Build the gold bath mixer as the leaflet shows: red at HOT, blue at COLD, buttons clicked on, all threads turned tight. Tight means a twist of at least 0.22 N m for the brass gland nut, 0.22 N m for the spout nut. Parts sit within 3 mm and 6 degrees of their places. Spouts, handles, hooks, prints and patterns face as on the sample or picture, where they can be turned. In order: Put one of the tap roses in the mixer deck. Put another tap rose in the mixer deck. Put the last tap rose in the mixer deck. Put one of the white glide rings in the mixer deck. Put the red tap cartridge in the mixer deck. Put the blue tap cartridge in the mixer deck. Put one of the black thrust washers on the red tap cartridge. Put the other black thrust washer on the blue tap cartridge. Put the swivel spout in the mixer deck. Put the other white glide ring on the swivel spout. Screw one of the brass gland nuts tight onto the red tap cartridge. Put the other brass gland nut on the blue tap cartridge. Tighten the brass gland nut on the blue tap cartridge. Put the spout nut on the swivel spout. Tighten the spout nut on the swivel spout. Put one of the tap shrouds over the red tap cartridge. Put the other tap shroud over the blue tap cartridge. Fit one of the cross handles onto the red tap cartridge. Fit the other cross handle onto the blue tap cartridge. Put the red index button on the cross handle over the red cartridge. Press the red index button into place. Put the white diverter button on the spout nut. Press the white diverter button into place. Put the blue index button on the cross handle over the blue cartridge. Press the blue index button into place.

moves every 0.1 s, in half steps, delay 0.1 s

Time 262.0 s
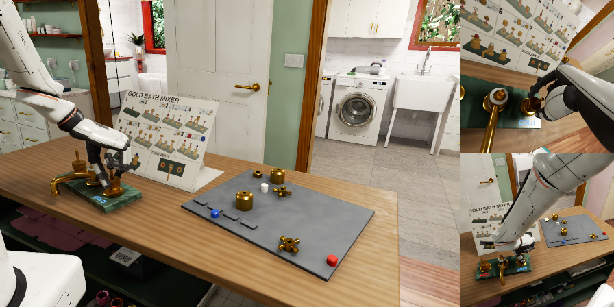C520 R417594448500600500586500550005t501547677i543584679m509563599r486559589l469558580e405453358

Rt515509498i491488495
Rt515510498i490489495
Rt517510497i490489495
Rt517512496i490488495
Rt516514496i491486495
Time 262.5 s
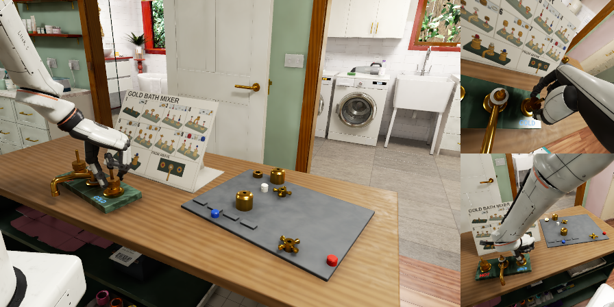C520 R417594448500600500586500550015t511540677i533591679m509563599r486559589l469558580e405453358

Rt514516495i492485495
Rt512517495i495484495
Rt504500499i496500499
Rt500497500i498503500
Rt499496500i500504500
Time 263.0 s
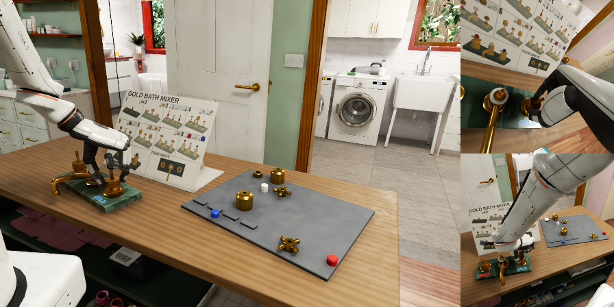C520 R417594448500600500586500550021t523537677i522595679m509563599r486559589l469558580e405453359

Rt494497500i504502500
Rt486501500i513499500
Rt480507500i518493500
Rt482511500i518490500
Rt491511499i508490499
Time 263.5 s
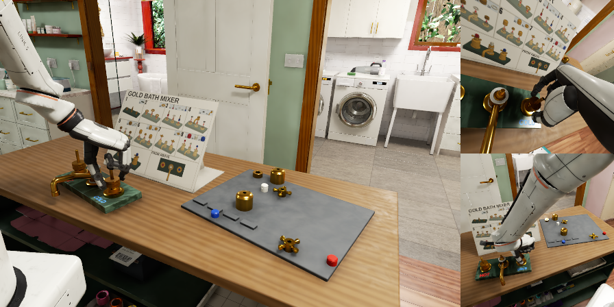C520 R417594448500600500586500550015t501540677i542591679m509563599r486559589l469558580e405453359

Rt503512499i499488498
Rt510514499i492485497
Rt512514499i491484496
Rt514509500i492488496
Rt515509499i492489495
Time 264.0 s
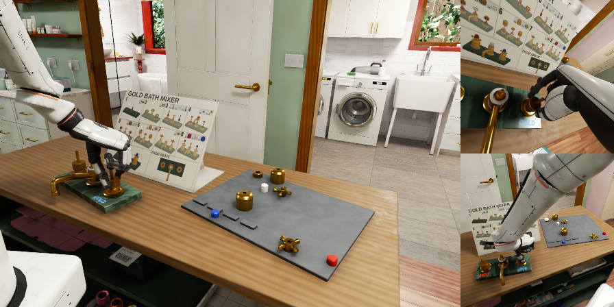C520 R417594448500600500586500550005t501547677i542584679m509563599r486559589l469558580e405453359

Rt516509498i491489495
Rt516510497i490489495
Rt517511497i490488495
Rt517513496i491486495
Rt515515496i492485495
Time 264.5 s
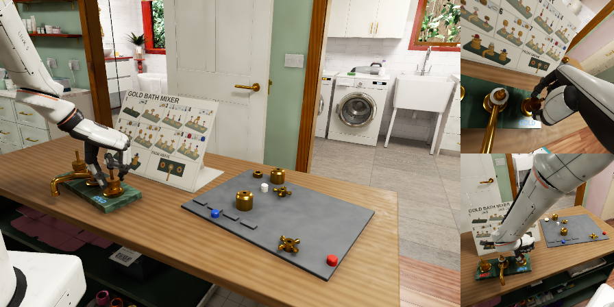C520 R417594448500600500586500550017t513539677i530592679m509563599r486559589l469558580e405453359

Rt513516495i494484495
Ri496483495
Rt502498499i497502499
Rt500496500i500504500
Rt497496500i503504500
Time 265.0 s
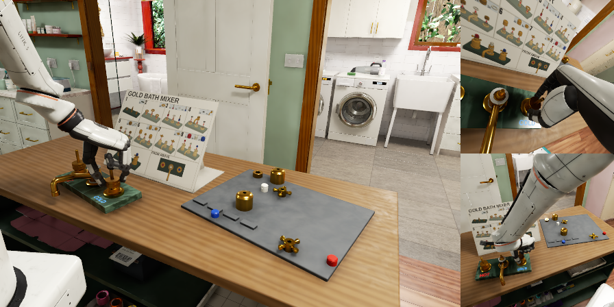C520 R417594448500600500586500550022t523536676i522596678m509563599r486559589l469558580e405454359

Rt489499500i509500500
Rt482505500i517495500
Rt480510500i519490500
Rt487511500i513490500
Rt498511500i502489499
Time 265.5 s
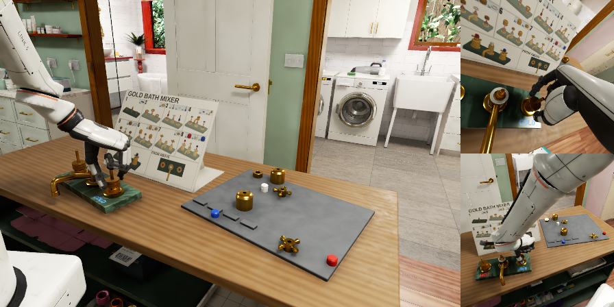C520 R417594448500600500586500550011t499543677i545588679m509563599r486559589l469558580e405453359

Rt508514499i494487497
Rt512515498i491484495
Rt514510499i492487496
Rt514509499i492488496
Rt515509498i491488495
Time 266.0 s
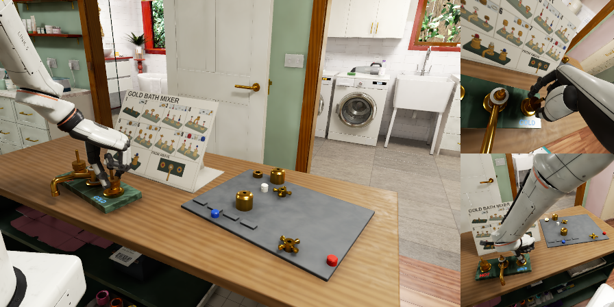C520 R417594448500600500586500550007t503545677i542585679m509563599r486559589l469558580e405453359

Rt515510497i490489495
Rt515511497i489488495
Rt515513496i489487495
Rt515515496i491486495
Rt513517495i493484495
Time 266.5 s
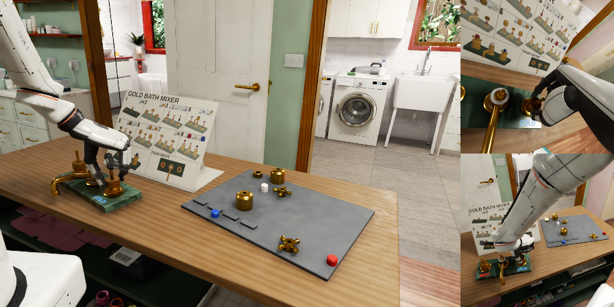C520 R417594448500600500586500550018t517538677i528592679m509563599r486559589l469558580e404454359

Ri495483495
Rt501500499i497500499
Rt498497499i499504499
Rt497496500i501504500
Rt492498500i506502500
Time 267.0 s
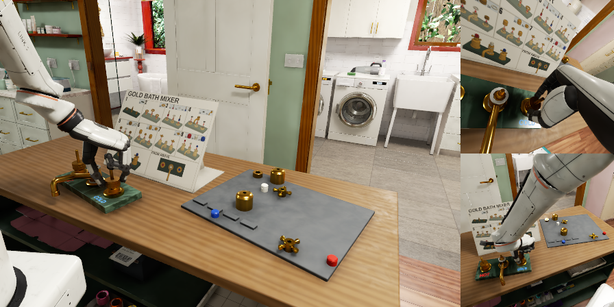C520 R417594448500600500586500550023t522535676i522596678m509563599r486559589l469558580e405453359

Rt484502500i514498500
Rt480508500i519492500
Rt483511500i516490500
Rt494511499i507490499
Rt505513499i497488498
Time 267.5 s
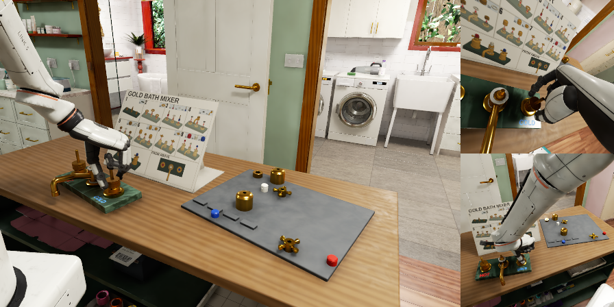C520 R417594448500600500586500550009t498545677i545586678m509563599r486559589l469558580e405453359

Rt511515498i491485496
Rt514509500
Ri493489497
Rt514509499i493489496
Rt514509498i491489496
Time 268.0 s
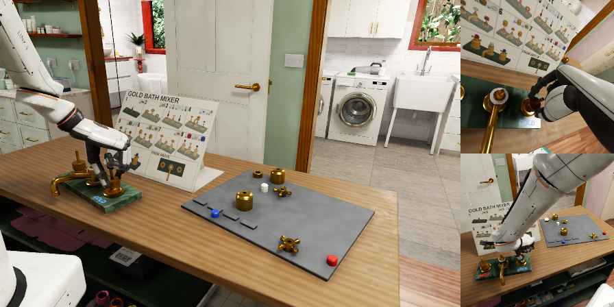C520 R417594448500600500586500550007t504546677i541585679m509563599r486559589l469558580e405453358

Rt515510497i490489495
Rt516511496i490488495
Rt516513496i491487495
R500500498t514515495i492486495
Rt512516495i495485495
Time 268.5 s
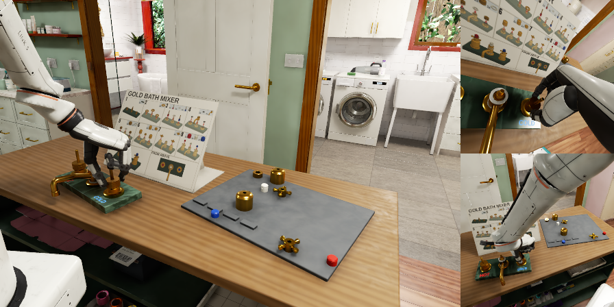C520 R417594448500600500586500550017t518539677i526592679m509563599r486559589l469558580e405453358

Rt504500500i496501500
Rt501497500i498503500
Rt500496500i499505500
Rt497497499i503503499
Rt488500500i511500500
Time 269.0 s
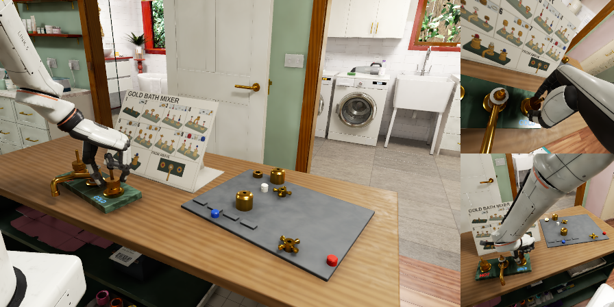C520 R417594448500600500586500550024t521534676i523597678m509563599r486559589l469558580e405454359

Rt481506500i518494500
Rt481510500i519490500
Rt489511500i510490500
Rt500512500i500489499
Rt510514499i493486497
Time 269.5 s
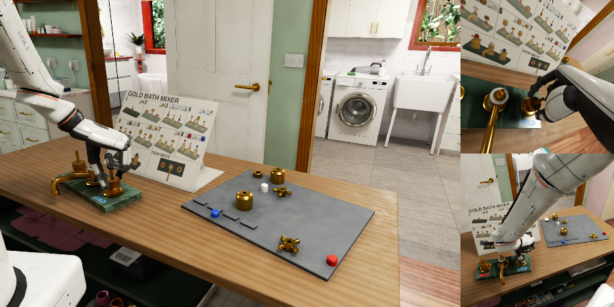C520 R417594448500600500586500550006t499547677i544585679m509563599r486559589l469558580e405453359

Rt512514498i491485495
Rt514509499i493488496
Rt514508499i492489496
Rt515509499i491489496
R500500498t516510498i491489495
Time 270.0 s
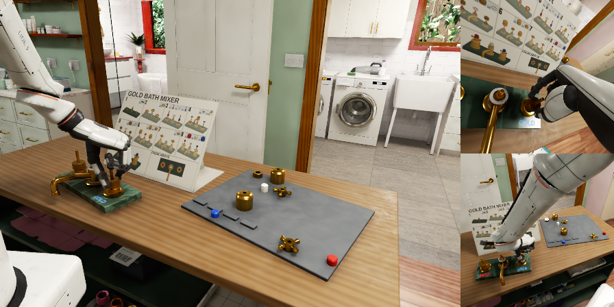C520 R417594448500600500586500550009t504544677i539587679m509563599r486559589l469558580e405453358

Rt516511497i490488495
Rt517513496i491487495
Rt516515495i491486495
Rt514517495i494485495
Ri496484495
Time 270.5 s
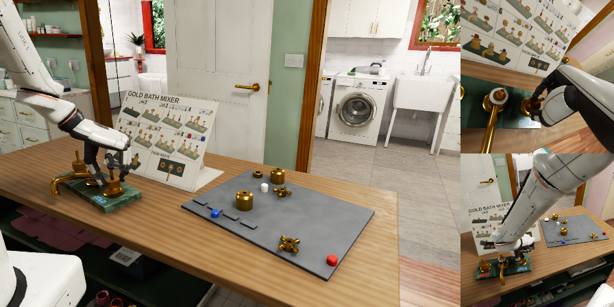C520 R417594448500600500586500550018t520538677i525593679m509563599r486559589l469558580e405453359

Rt502499499i497501499
Rt500496499i499504499
Rt498496500i501504500
Rt492499500i508501500
Rt483504500i515496500
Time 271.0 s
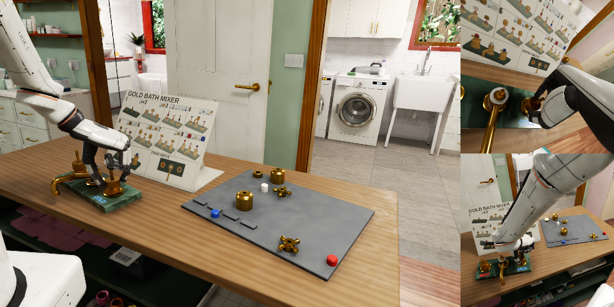C520 R417594448500600500586500550025t519534676i525597679m509563599r486559589l469558580e405454359

Rt480509500i519491500
Rt485511500i514490500
Rt496511500i505490499
Rt506513499i495487497
Rt511515498i491485496
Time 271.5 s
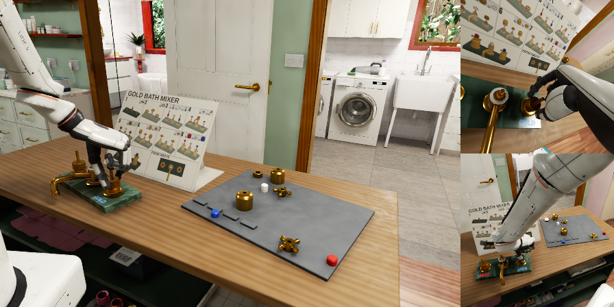C520 R417594448500600500586500550005t500547677i544584678m509563599r486559589l469558580e405454359

Rt514510500i492487497
Rt514509499i492488496
Rt515509499i492489496
Rt515510498i491489495
Rt516511497i490489495
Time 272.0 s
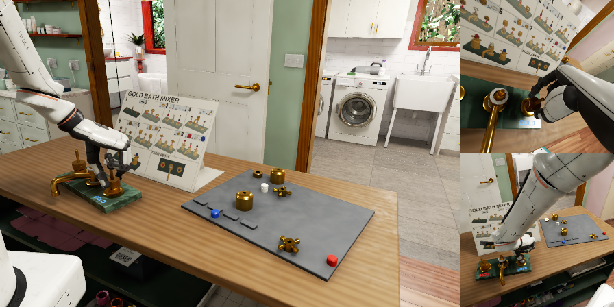C520 R417594448500600500586500550010t505543677i538587679m509563599r486559589l469558580e405453359

Rt517512496i490488495
Rt516514496i491487495
Rt514516495i493485495
Rt512517495i495484495
Rt504500499i496501499
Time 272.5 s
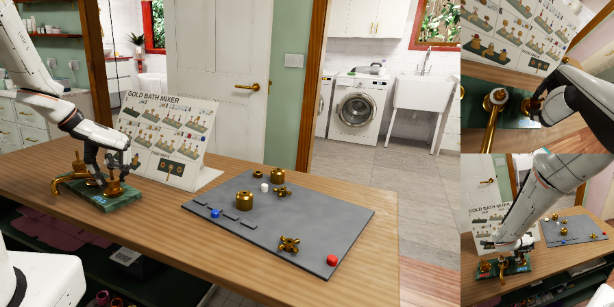C520 R417594448500600500586500550018t521538677i524593679m509563599r486559589l469558580e405454359

Rt500497500i498503500
Rt499496500i500504500
Rt494498500i504502500
Rt486501500i512499500
Rt480507500i518494500
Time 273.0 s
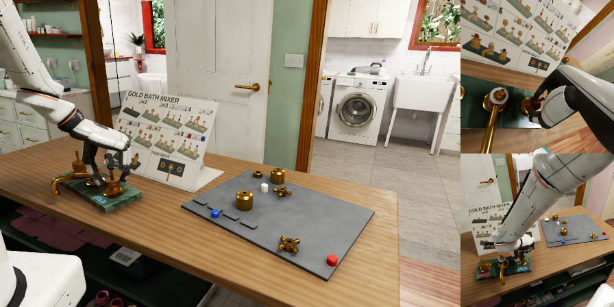C520 R417594448500600500586500550024t515534677i528596679m509563599r486559589l469558580e405454359

Rt482511500i518490500
Rt491511499i509490499
Rt503512499i499488498
Rt511514499i492485497
Rt512514499i491485496
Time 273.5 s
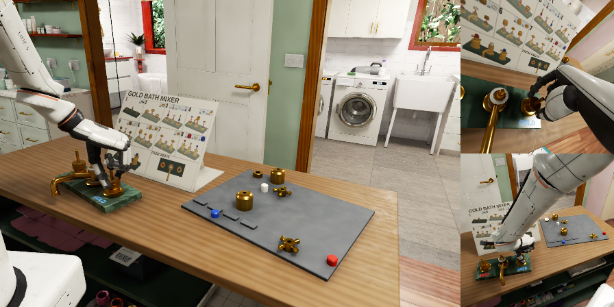C520 R417594448500600500586500550005t500547676i543584678m509563599r486559589l469558580e405454359

R500500498t514509499i492488496
Rt514509499i492489496
Rt516509498i491489495
Rt516510498i490489495
Rt517512497i490488495
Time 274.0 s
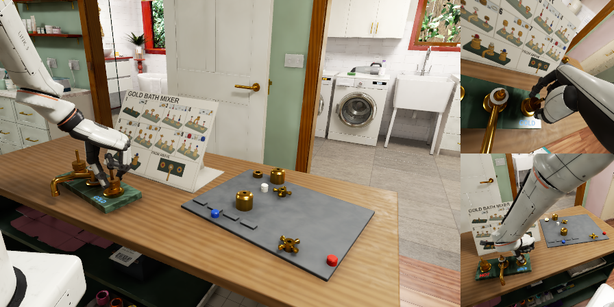C520 R417594448500600500586500550012t506542677i536589679m509563599r486559589l469558580e405454359

Rt517513496i491487495
Rt515515495i492485495
Rt513517495i494484495
Rt510518495
Rt502499500i498502500
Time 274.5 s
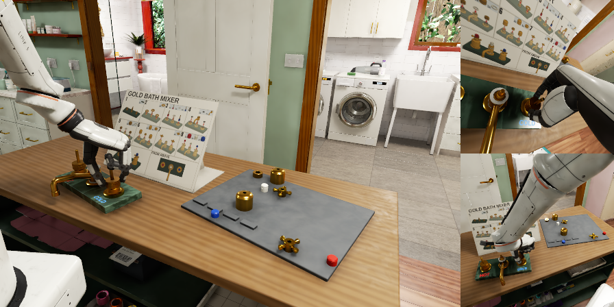C520 R417594448500600500586500550019t522538677i523593679m509563599r486559589l469558580e405454359

Rt499496500i499504500
Rt496496500i502504500
Rt489499499i509501499
Rt482505500i517495500
Rt480510500i519491500
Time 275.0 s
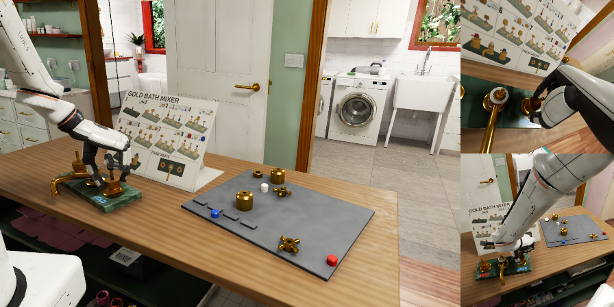C520 R417594448500600500586500550022t511536677i533596679m509563599r486559589l469558580e405454359

Rt487511500i512490500
Rt498511499i502489498
Rt508514499i494486497
Rt512515498i491484496
Rt514510500i492487497
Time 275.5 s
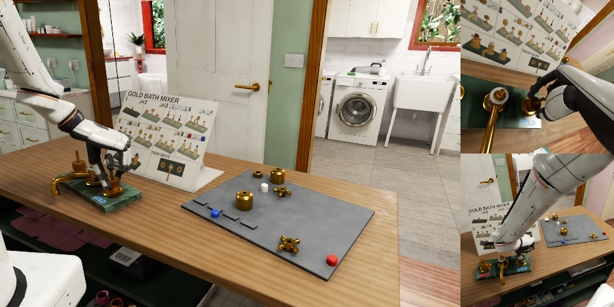C520 R417594448500600500586500550005t500548676i543584679m509563599r486559589l469558580e405454359

Rt514509499i492488496
Rt515509498i491488495
Rt516510498i491489495
Rt516511497i490488495
Rt517513496i491487495
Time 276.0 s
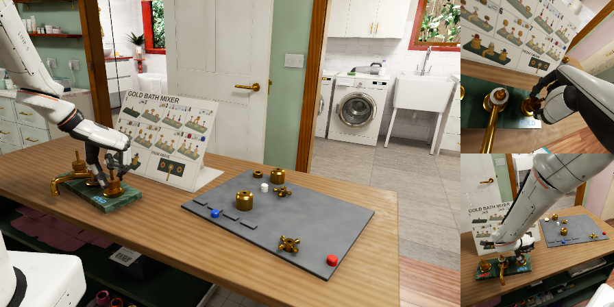C520 R417594448500600500586500550013t508541677i535589679m509563599r486559589l469558580e405454359

Rt516514496i491486495
Rt514516495i493485495
Rt511517495i495484495
Rt503499499i496501499
Rt500496499i498504499
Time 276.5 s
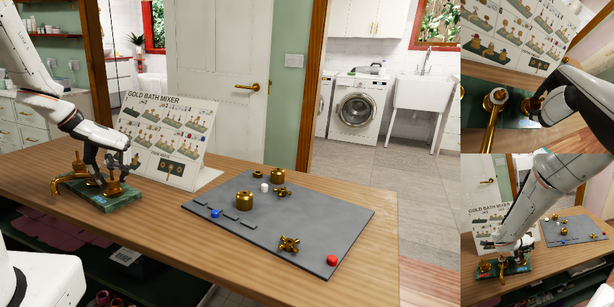C520 R417594448500600500586500550019t523537677i522593679m509563599r486559589l469558580e405454359

Ri500504500
Rt493498500i507502500
Rt485502500i515498500
Rt479508500i519492500
Rt482511500i515490500
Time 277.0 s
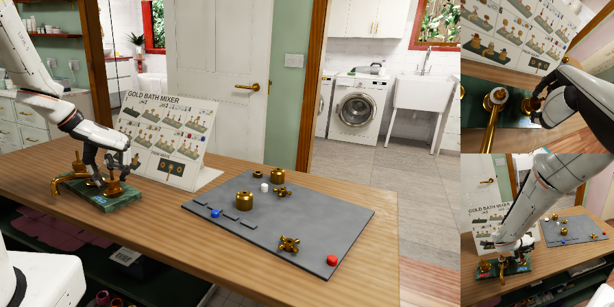C520 R417594448500600500586500550020t506537676i538594679m509563599r486559589l469558580e405454359

Rt493511500i506490499
Rt505513500i497488498
Rt512515499i492485496
Rt514510500i492487497
Rt514509499
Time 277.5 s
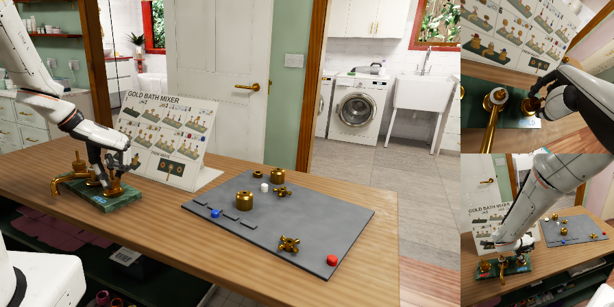C520 R417594448500600500586500550005t501548677i542584679m509563599r486559589l469558580e405454359

Rt515509499i492488496
Rt515510498i491489495
Rt516510497i490489495
Rt517512496i490488494
Rt516513496i490487495
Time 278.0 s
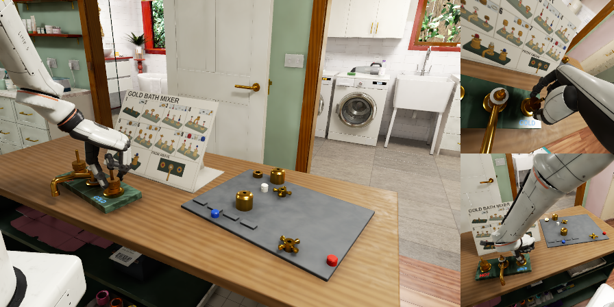C520 R417594448500600500586500550015t510540677i534590679m509563599r486559589l469558580e405454359

Rt515515496i492485495
Rt513517495i494484495
Rt504500499i495500499
Rt501498499i497502500
Rt500496500i500504500
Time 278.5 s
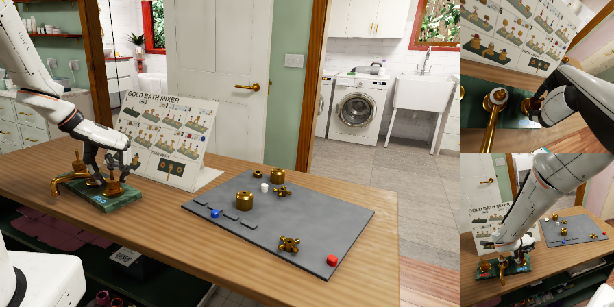C520 R417594448500600500586500550021t522536676i522595678m509563599r486559589l469558580e405454359

Rt496497500i503503500
Rt488500500i511500500
Rt481506500i518494500
Rt481511500i519490500
Rt489511500i511490500
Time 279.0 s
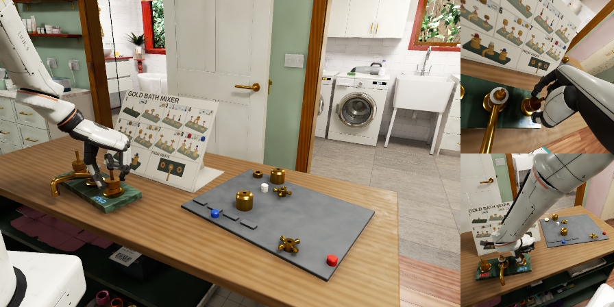C520 R417594448500600500586500550016t502539677i541591679m509563599r486559589l469558580e405454359

Rt500512499i500489498
Rt509514499i492486497
Rt512515498i491484495
Rt514509499i492487496
Rt514509499i492488496
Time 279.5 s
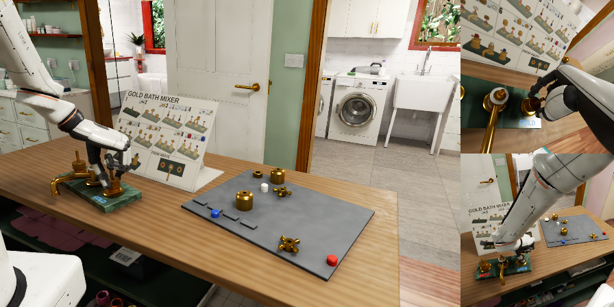C520 R417594448500600500586500550005t501547676i542584679m509563599r486559589l469558580e405454359

Rt515509499i491489496
Rt516510498i491489495
Rt517511497i490488495
Rt516513496i490487495
Rt515515496i491486495
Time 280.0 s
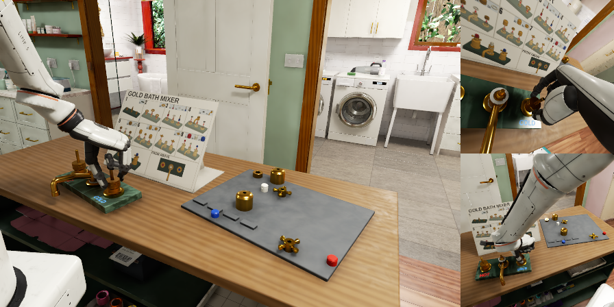C520 R417594448500600500586500550016t513540677i531591679m509563599r486559589l469558580e405454359

Rt513516495i493485495
Rt511517495
Rt503499499i498501499
Rt500496500i500504500
Rt497496500i501504500
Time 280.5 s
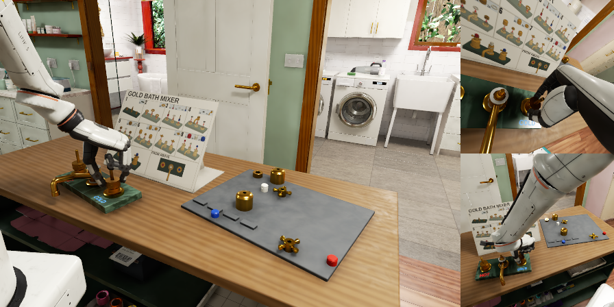C520 R417595448500600500586500550022t523536677i522595679m509563599r486559589l469558580e404454359

Rt491498500i507501500
Rt483503500i515497500
Rt480509500i519492500
Rt485511500i514490500
Rt496512499i505489499
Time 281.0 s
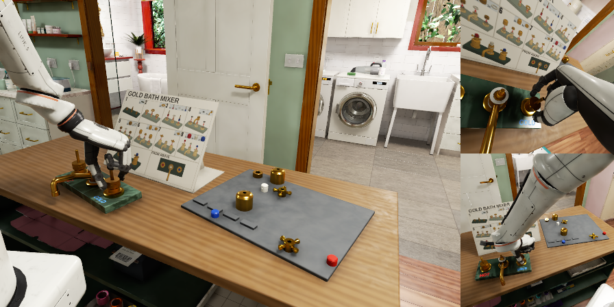C520 R417594448500600500586500550013t499542677i543589679m509563599r486559589l469558580e405454359

Rt507514499i496487497
Rt512515498i492485495
Rt514510499i492487496
Ri492488496
Rt514508499i491489496
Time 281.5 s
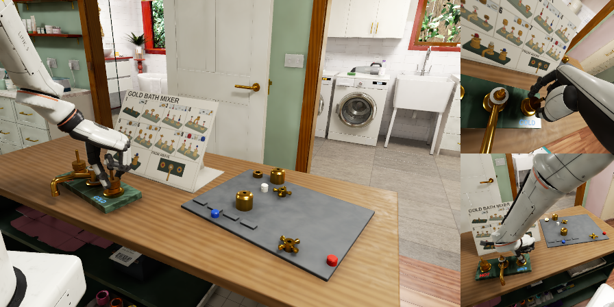C520 R417594448500600500586500550006t502547676i542585679m509563599r486559589l469558580e405454359

Rt515509498i490489495
Rt517510497i490489495
Rt517512496i490488495
Rt516514496i491486495
Rt514516495i492485495
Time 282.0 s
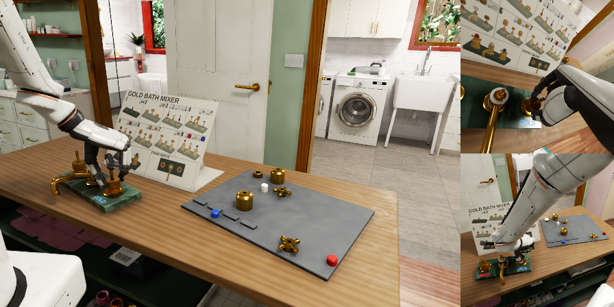C520 R417594448500600500586500550017t515539677i529592679m509563599r486559589l469558580e405454359

Rt512517495i495484495
Rt503500500i496500500
Rt500497500i498503500
Rt499496500i500504500
R500500498t495498499i505502499
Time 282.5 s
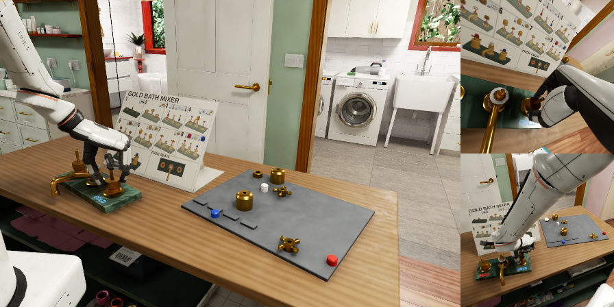C520 R417594448500600500586500550023t522535677i522596679m509563599r486559589l469558580e405454359

Rt486501500i513499500
Rt480507500i518493500
Rt481511500i517490500
Rt491511499i508490499
Rt503513499i499488498
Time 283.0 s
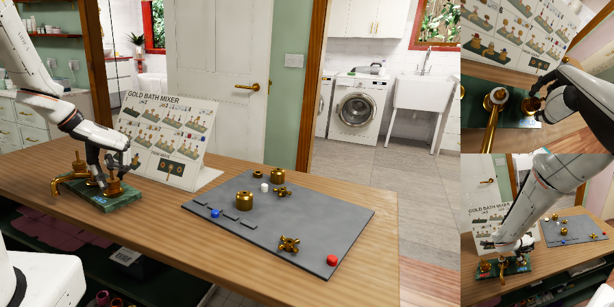C520 R417595448500600500586500550009t498544676i544587678m509563599r486559589l469558580e404454359

Rt511514499i493485497
Rt512514499i491484496
Rt514509500i492488497
Rt515509499i492489496
Rt516509498i491489495
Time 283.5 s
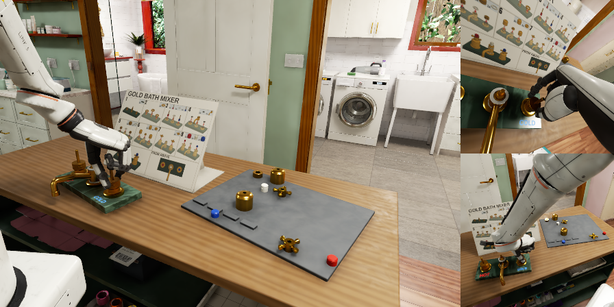C520 R417594448500600500586500550007t503546677i541585679m509563599r486559589l469558580e404454359

Rt516510497i490489494
Rt517511497i490488495
Rt516513496i490487495
Rt515515495i491486495
Rt513517495i494484495
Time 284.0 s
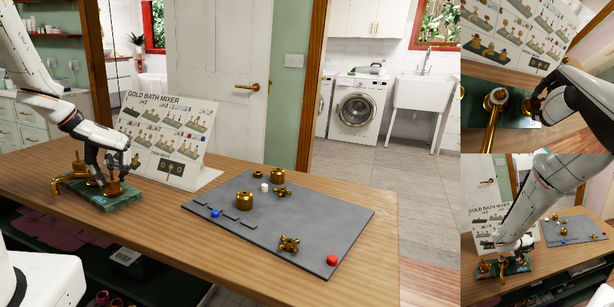C520 R417595448500600500586500550018t517538677i527592679m509563599r486559589l469558580e404454359

Ri497484495
Rt502498500i498502500
Rt499495500i499504500
Rt496496500i502504500
Rt489499500i509501500
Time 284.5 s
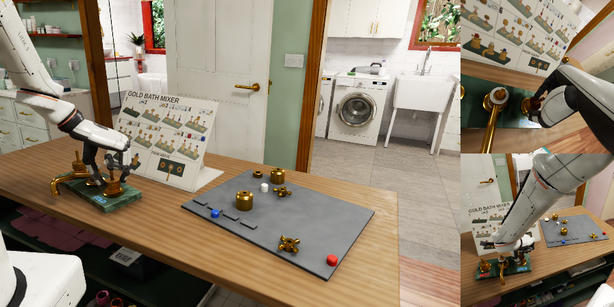C520 R417595448500600500586500550024t521534677i522597679m509563599r486559589l469558580e404454359

Rt482505500i517495500
Rt480510500i519490500
Rt487511499i513490499
Rt498512499i502489498
Rt508514499i494487497
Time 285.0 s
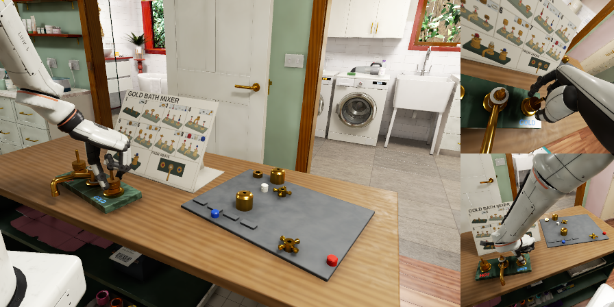C520 R417595448500600500586500550006t499546676i545585678m509563599r486559589l469558580e404454359

Rt512514499i491484496
Rt514510500i492487497
Rt514509499i492488496
Rt515509498i491489495
Rt516510497i491489495
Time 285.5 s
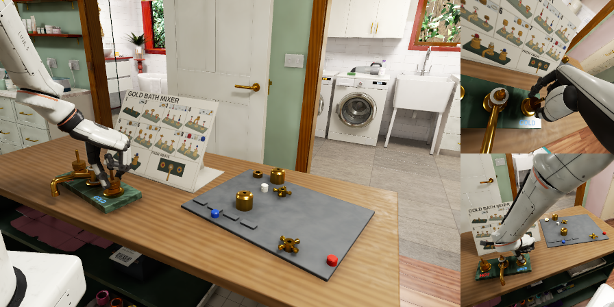C520 R417594448500600500586500550009t504545677i540586679m509563599r486559589l469558580e404454359

Rt516511497i490488495
Rt516512496i490487495
Rt516514496i491486495
Rt514516495i493485495
Rt511517495i495484495
